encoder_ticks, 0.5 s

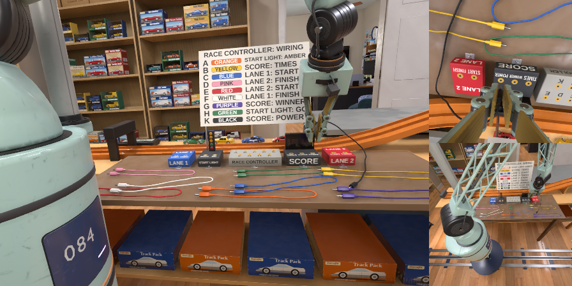R joints -34 44 117 84 22 -135, 594 529 106, 1 45 -89, -100 2 0, 11. Torso joints 200. Base. Camera 414 -307 303, -17 95 -25, 98 16 -7
1662,2553,3382,2999,2295,513,11,200,0,0,2048

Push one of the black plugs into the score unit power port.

1667,2566,3392,3101,2306,383,0,200,0,0,2048
